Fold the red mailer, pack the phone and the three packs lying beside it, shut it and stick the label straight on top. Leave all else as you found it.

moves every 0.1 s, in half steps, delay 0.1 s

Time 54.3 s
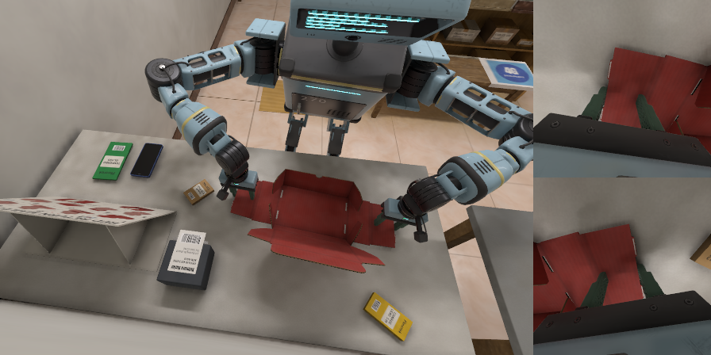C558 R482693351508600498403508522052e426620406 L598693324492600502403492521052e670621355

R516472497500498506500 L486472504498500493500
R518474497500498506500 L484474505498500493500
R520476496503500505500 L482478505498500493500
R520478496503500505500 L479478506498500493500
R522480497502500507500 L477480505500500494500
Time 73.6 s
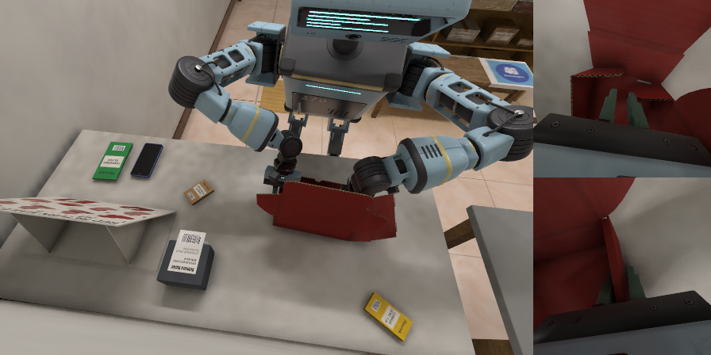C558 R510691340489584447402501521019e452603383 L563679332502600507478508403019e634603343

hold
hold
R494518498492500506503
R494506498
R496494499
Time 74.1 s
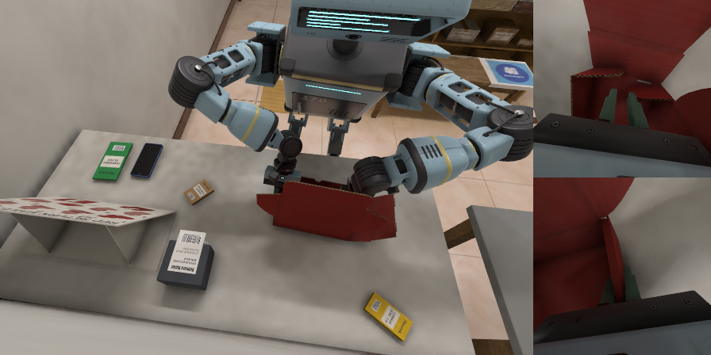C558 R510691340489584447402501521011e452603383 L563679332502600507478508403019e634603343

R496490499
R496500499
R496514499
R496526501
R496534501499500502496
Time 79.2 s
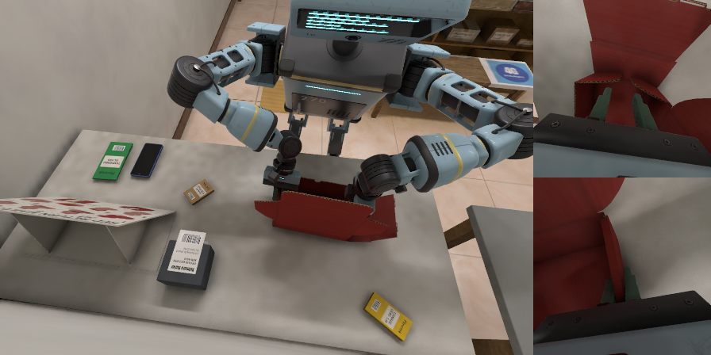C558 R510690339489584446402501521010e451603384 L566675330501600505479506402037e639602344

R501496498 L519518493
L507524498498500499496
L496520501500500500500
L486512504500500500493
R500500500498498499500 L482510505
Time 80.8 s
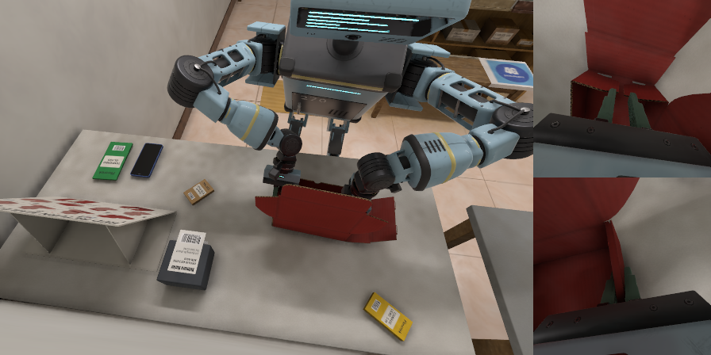C558 R509689339488581443402500520009e452603384 L564678330499600500481499402023e637602344

R497530503
R497532503500500500497
R495530503500500500503
R496528501497500501497
R496528501497500501495
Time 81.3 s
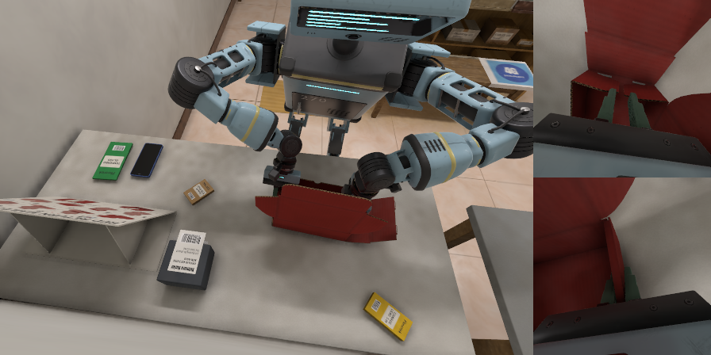C558 R509690339488582444402500521013e452604383 L564678330499600499481499402023e637602344

hold
hold
R496526501495500503497
R496526501493500502505
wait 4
L513514498
L525512495
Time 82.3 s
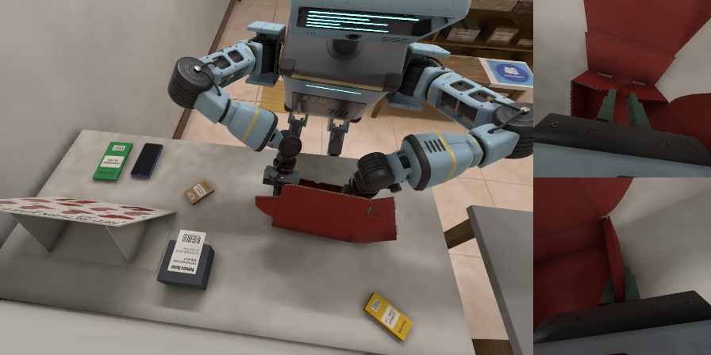C558 R510691339489583445402500521009e451604383 L564678330499600499480499402023e637602344

L527506496
L518500497
L510484501
L511462504501504498490
L517442499500526494500
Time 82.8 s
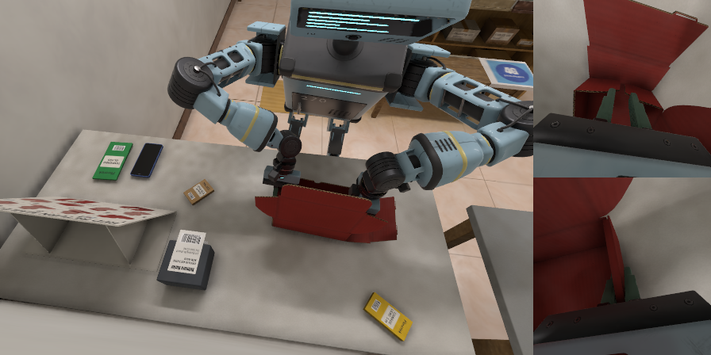C558 R510691339489583445402501521009e451604383 L569675329500600500480500402025e641602345

L525434495502552488500
L539436489503574484500e514472515
L551442485503586484500
L556464482499582497500
L552488481496572518500
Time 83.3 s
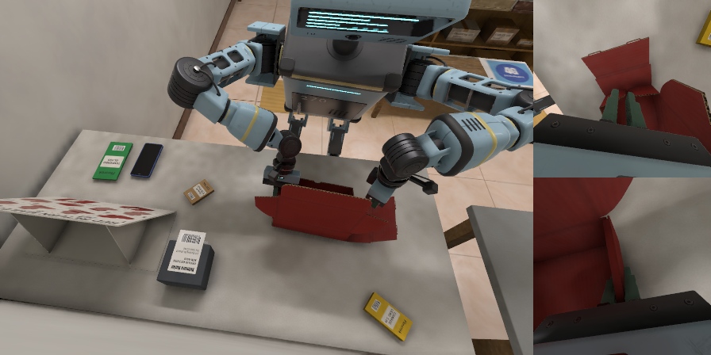C558 R510691339489583445402501521009e451604383 L579659327509600498429505429014e646596349

L553506477495566534500
L550512474495560542500e612558550
L549518472496558547500e603560558
L549520472497556547500
L546524475497556547500
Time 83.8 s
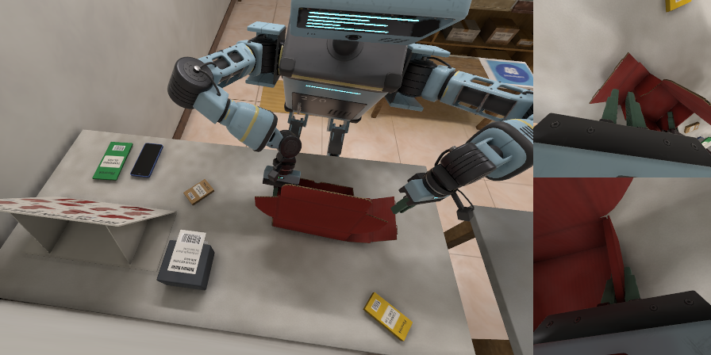C558 R510691339489583445402501521009e451604383 L593661321471596497406471480014e673608360

L543526478496554547500
Re503522490 L537532482497542543500e533556529
L534542486498530539500
L530560491502516534500
L528570492504506528500
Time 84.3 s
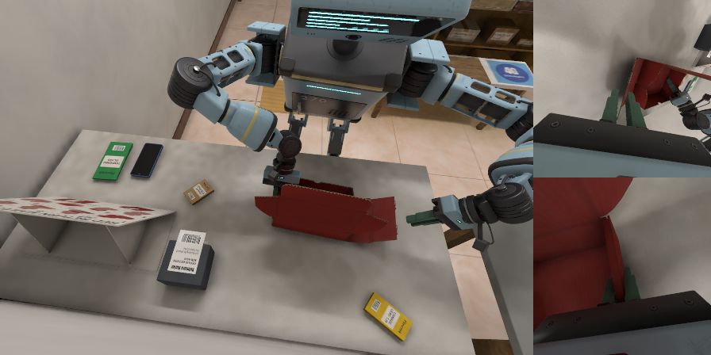C558 R510691339489583445402501521009e451604384 L604670317437577512425436515014e685624370

L516550495503502518500
L505520497502500507500
hold
hold
hold
L499502497
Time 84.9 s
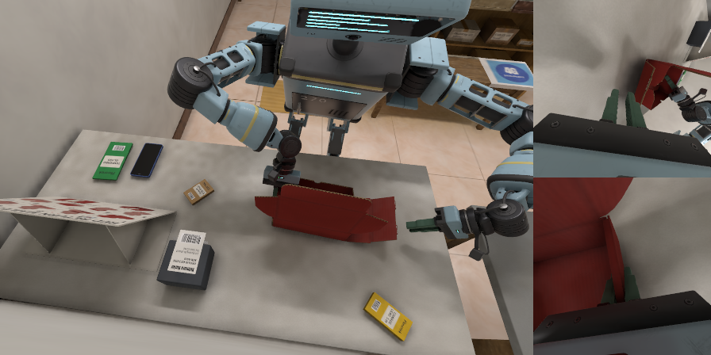C558 R510691339489583446402501521009e451604383 L607678316429569515432428514014e687629372

L497502497
hold
hold
hold
R496526499492500504490 L487528502501500504500
L470550507501500509500
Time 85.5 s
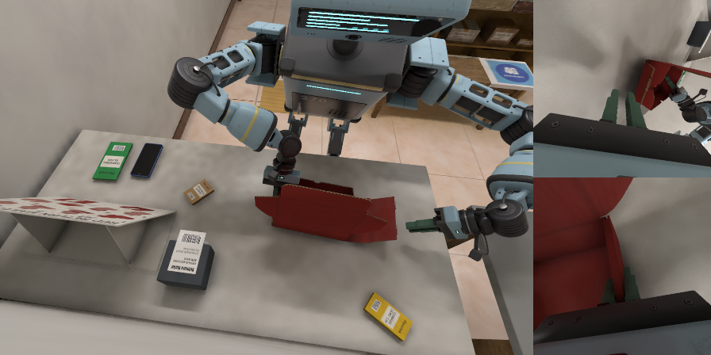C558 R510691339489583446402501521009e451604383 L607679316429569514432428514014e686629372

L457540509503500509500
L451512509503500509504
L458482507e491496489
R494526498493500502500 L471464505501500504503e497484495
L478462503
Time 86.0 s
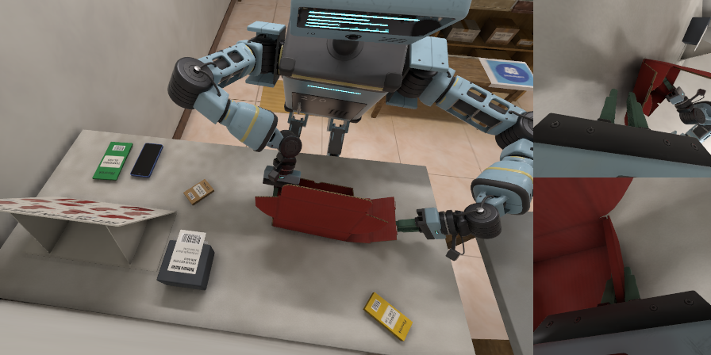C558 R510691339489583446402500521009e451604383 L596682319424563516438423513021e684632369

L480472502501500503504
L480476502501500504500
L481480500501500504504
L483486501
L485492501501500503500
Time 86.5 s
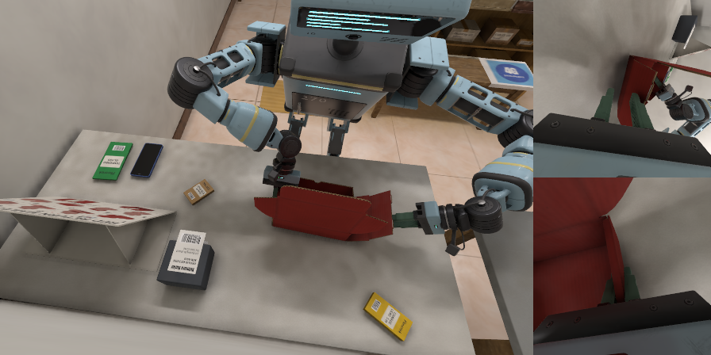C558 R510691339489583446402501521009e451604384 L591675320422561516440421513029e683630368

hold
hold
hold
L479492500501500504514
L460486502502500507527
L448488504503500509500
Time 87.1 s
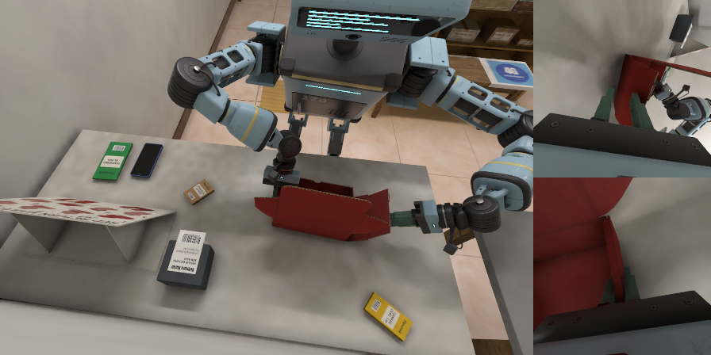C558 R510691339489583446402501521009e451604383 L588673320421559516442419512036e683630368

L448492506501500509519
L449498507502500507500
L453502508501500504500e483500482
L469504505501500503500
hold
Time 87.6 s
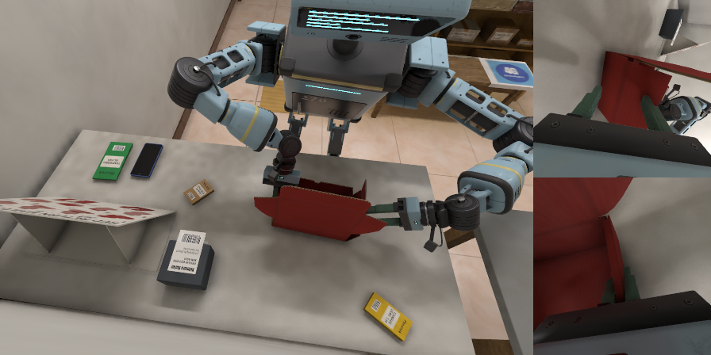C558 R509691339489583446402501521009e451604383 L575672322417553517448415511069e678631363

hold
hold
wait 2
L499504497
hold
hold
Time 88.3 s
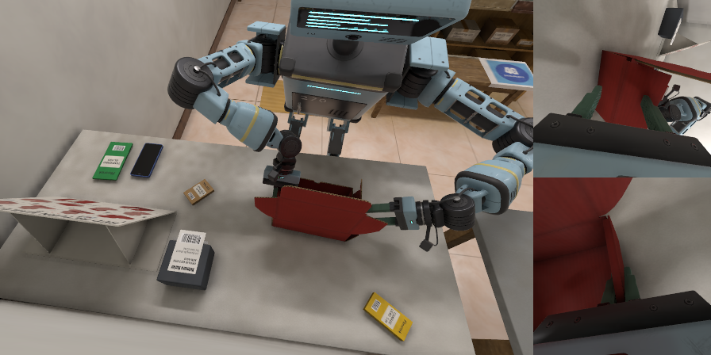C558 R509691339489583446402500521009e451604383 L574672323417553517448415511069e677631362

hold
L474504502500500500503
L451506508499500497500
L442512511499500491500
L448518511495500482492
L465522510481500467500e462448469
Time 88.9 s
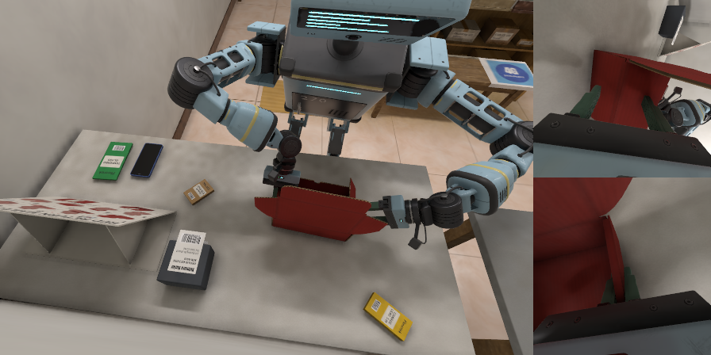C558 R509691339489583446402500521009e451604383 L566673324418555517446416511073e673631358

L481520507468498454484
L492520504460494449500
L497524501454490452474
L503518499451488455500
L506514496451484457478
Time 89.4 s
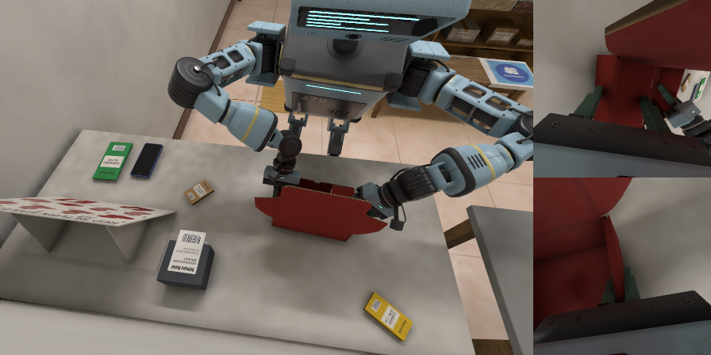C558 R509691339488583446402500521009e451604383 L561678326444583494419448528060e662613351

L504518495452480459500
L502526494455478465490
L507536492462480469474
L509546492472484476500
L503540497487490489500
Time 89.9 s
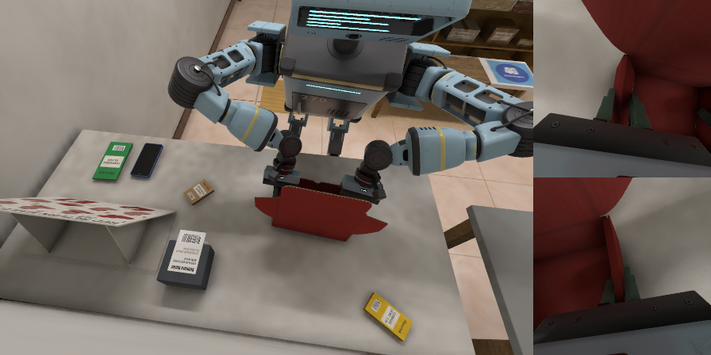C558 R509691339488583446402500521009e451604383 L564683325482584450403494524018e643604345

L503536497
L503532497503500499500
L503534497
L505534497
L505534497503500499495
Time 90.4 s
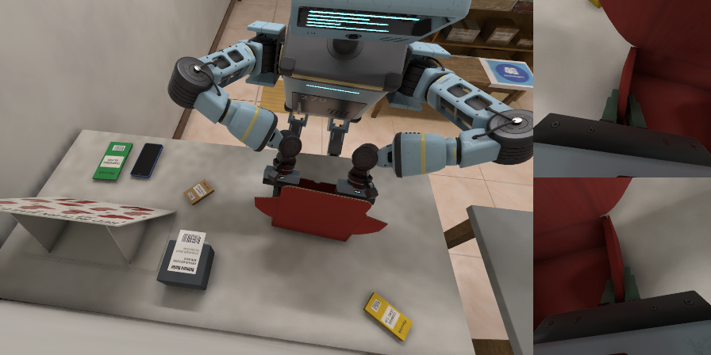C558 R509691339488583446402500521009e451604383 L565688325488581443402500521014e638607343

L505534497
hold
L503530497498500499500
L504530495498500499495
hold
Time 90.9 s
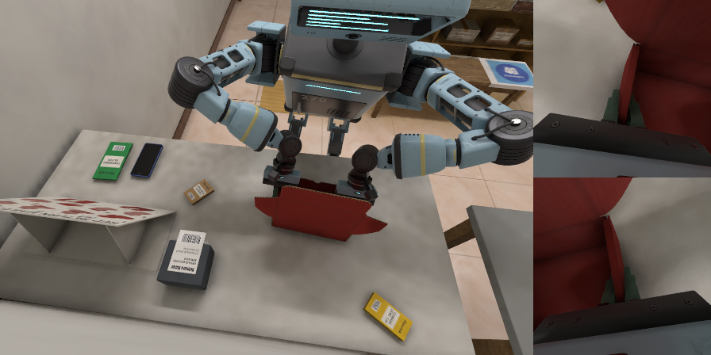C558 R509691339488583446402500521009e451604383 L565689325489583445402500520012e638608342

hold
hold
hold
L499528496
hold
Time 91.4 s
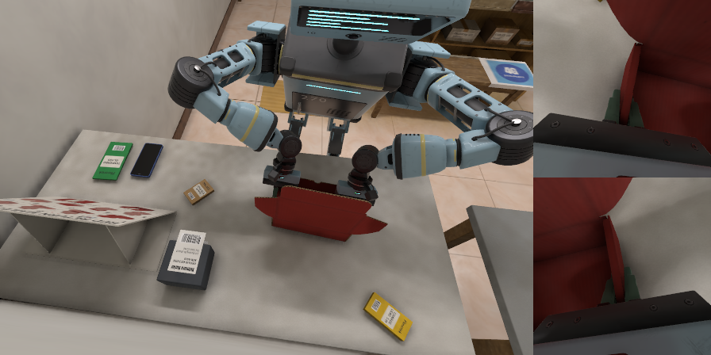C558 R509691339488583446402500521009e451604383 L565689325489583445402500520009e638608343

hold
hold
L501528496496500501495
L502528494
L504530495
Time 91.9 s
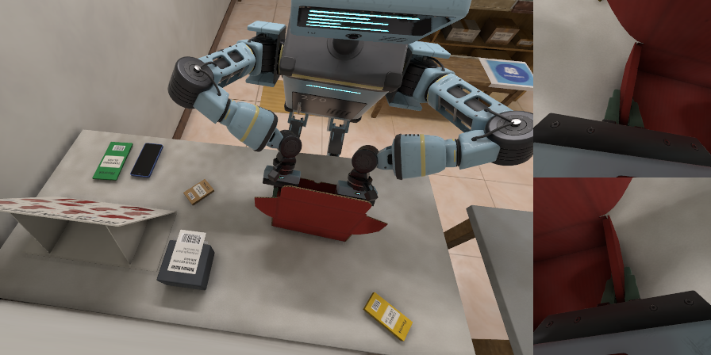C558 R509691339488583446402500521009e451604383 L565690325489583445402500520009e638608342

hold
hold
hold
L504532495496500501508
Le497516495
Re507514492
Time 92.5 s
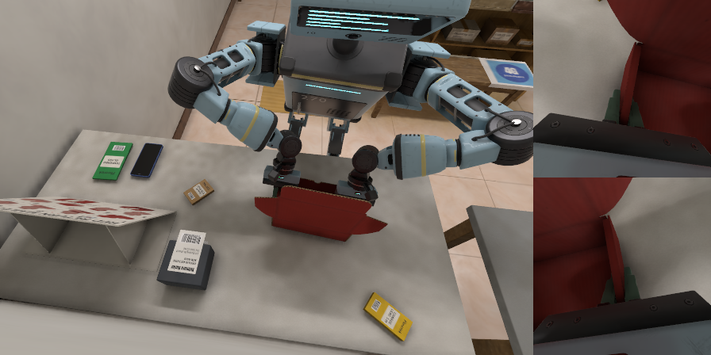C558 R509691339488583446402500521009e451604383 L565690325488583445402499521010e639608343

L504532495496500499508
hold
L504530493
hold
hold
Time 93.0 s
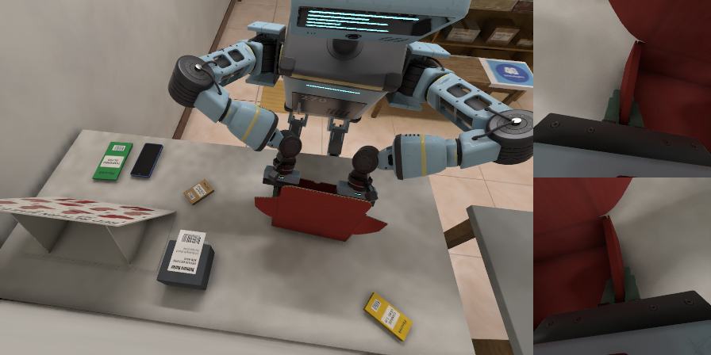C558 R509691339488583446402500521009e452603383 L565690325488584446402499521010e638607343

R498512493493498502521 L500512494494500500520
R499494491496500501500 L497494495
R497462497513500498500e477494518 L499470497508500496500
R500430506534500492500e463490530 L501448504523498493500
R503408516548500488500e464498528 L503434511534498492500
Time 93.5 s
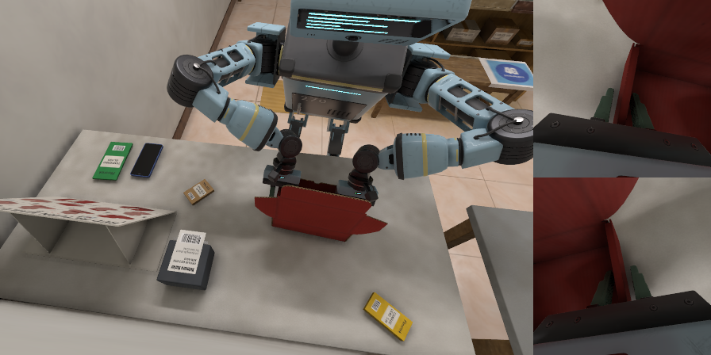C558 R509689339488584448402500521030e450603385 L565689325489584447402500521030e639605343

R504398520554500488500e474516515 L504432514540500492500
R478418522549512486540e474516517 L505430512545500491500
R436458522531536487540e460510533 L505426510545500491500
R400492518515560492540e446506552 L503442511536502493500
R381506519508572496540e437510566 L501472509
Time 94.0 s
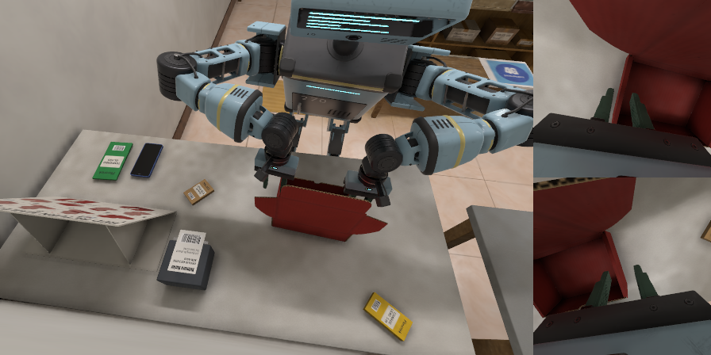C558 R503666344497599489406501533048e441604392 L566669328497599483402500520030e642595348

R374508519503578497540e439512573 L501494503504500499500
R374510519503578497527e442516576
R374508519501576498500e452516573
R374508519501578498500e459516571
R374508519501578496500
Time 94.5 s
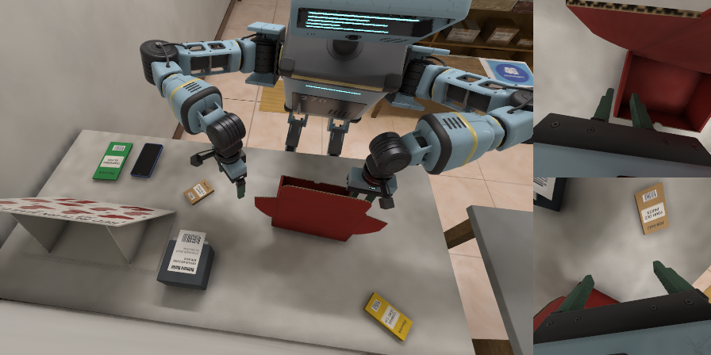C558 R470668349495600496450501587104e425608411 L567665329498600491402500521030e642594348

R374508519501578496500
R376508519501576498500
R374508519501576498500
R374508519501576498500e487512542
R377508517499576497500e490506537
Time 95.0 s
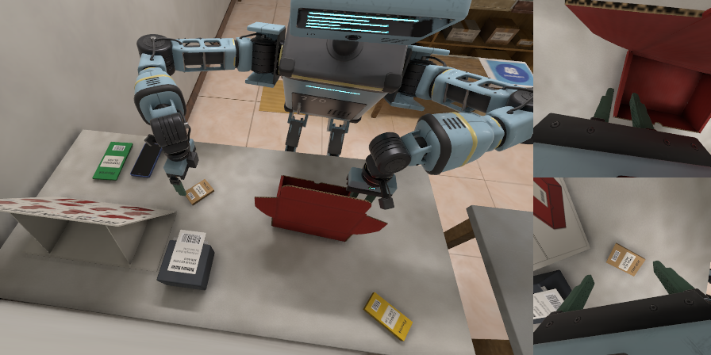C558 R436670354496600500521501598104e417614428 L567665329498600491402500521030e642594348

R375506517499576497500
R374508519499576497500
R377508517499576497500
R377508517498576499500
R375506517498576499500
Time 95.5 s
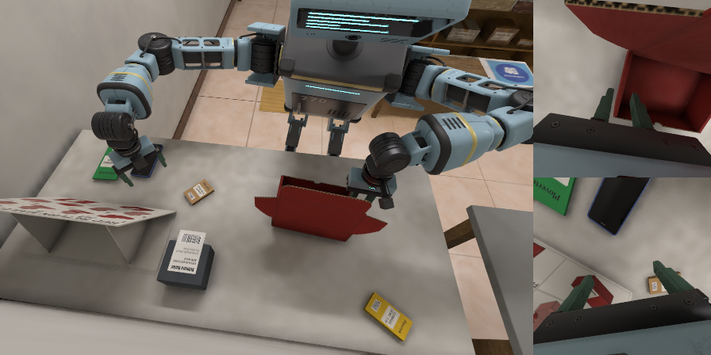C558 R402672359500600501580500559104e415616434 L567665329498600491402500521030e642594348

R374508519498576499500e507498471
R403506513498560499500
R453502504497530501500
hold
hold
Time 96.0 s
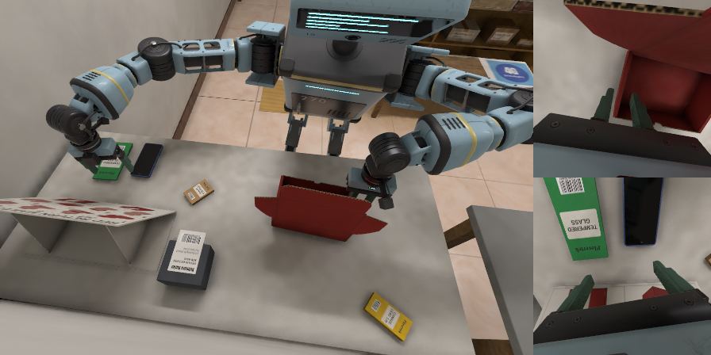C558 R376673363501600499600499506104e416617429 L566665329498600491402500521030e642594348

hold
hold
hold
L501500503
hold
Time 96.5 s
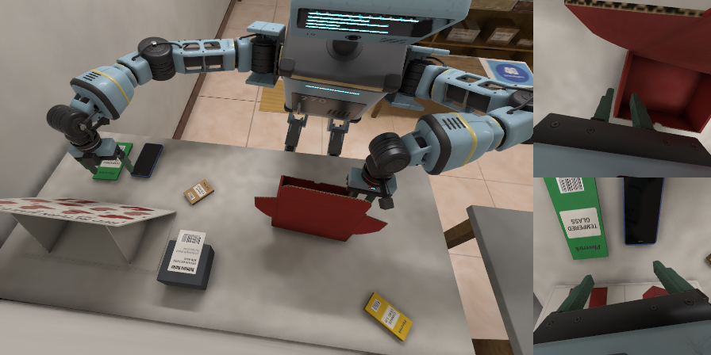C558 R376673362500600499600500507104e416617429 L567665329498600491402500521030e642594348

hold
hold
B501499495
B503495481
L498500499 B506491464
B508489455
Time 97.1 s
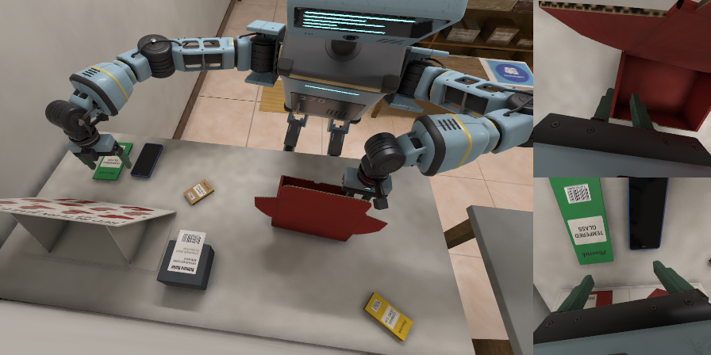C558 R372673369500600499600500503104e415617432 L561665328497600491403500524030e639594346

B508490459
B505493473
hold
hold
hold
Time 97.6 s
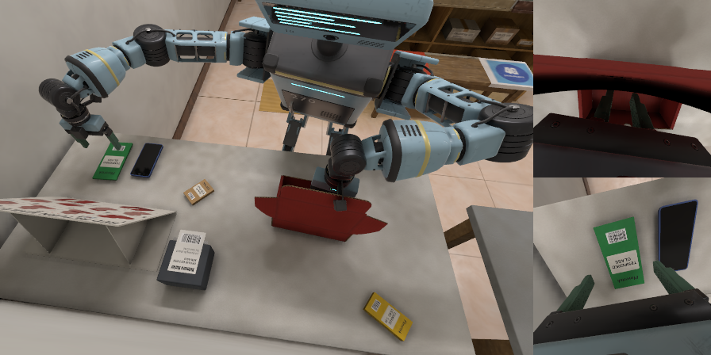C558 R359673387500600499600500493104e408617448 L543665328497600491406500534030e620594336

R500500500
hold
hold
hold
hold
R497536497
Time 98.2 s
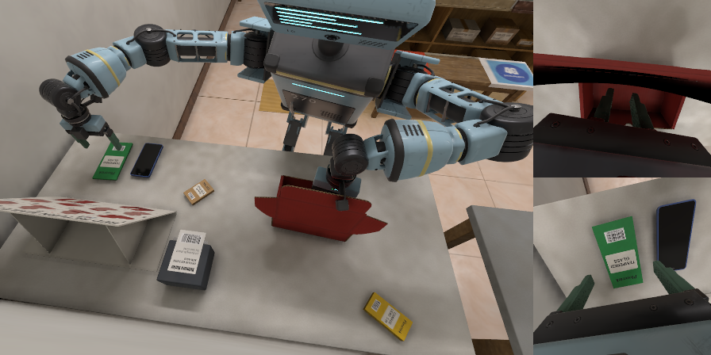C558 R360673387500600499600500493104e408617447 L544665328497600491406500534030e621594336

R495570496502500501500
R497576497
R499562497
R498548499
R500538500
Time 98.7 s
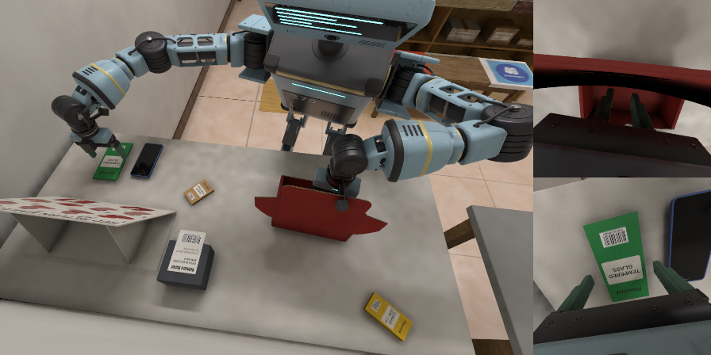C558 R359688386500600500600500493104e408622445 L544665327497600491406500534030e621594336

R500522500
R500508500
hold
R500500500500500500493
hold
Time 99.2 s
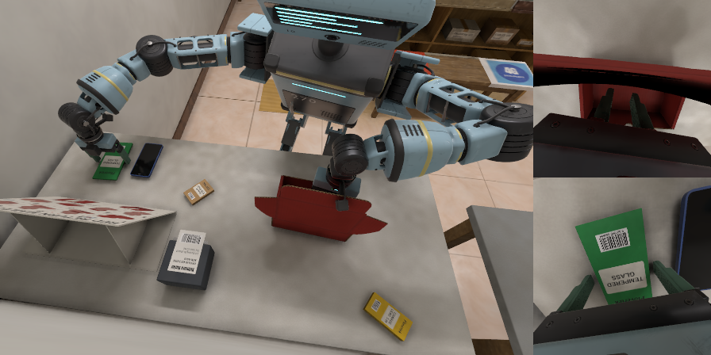C558 R359693386500600500600500493104e408624444 L544665328497600491406500534030e621594336

R500500500501500498493
hold
R500500500500500500493
hold
R500500500500500500493
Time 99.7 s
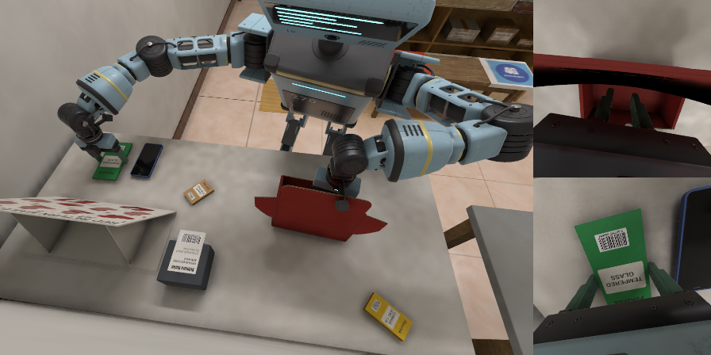C558 R359693386500600500600500493085e409624444 L544665328497600491406500534030e621594336

hold
R500500500500500500493
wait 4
R499498502
hold
hold
